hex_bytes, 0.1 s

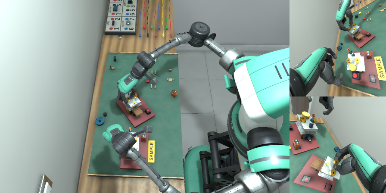R -83 1010 685, -1 100 0, -86 0 -51, 11, tips 13 33 124, 23 59 126, 6 59 125, -10 41 58, -22 41 53. L -108 974 449, 0 100 0, 48 0 -88, 38, tips 15 -10 114, 15 -83 115, 6 -43 74, -10 -41 66, -22 -39 60. Base. Camera 1157, 0 82 57, 100 0 0

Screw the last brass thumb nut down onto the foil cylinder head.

7F98037FF80F805A7FFFF8008008008008008008008008008008008008008008008008008008008008009AE800800800800800800800800800800800800800800800800800800
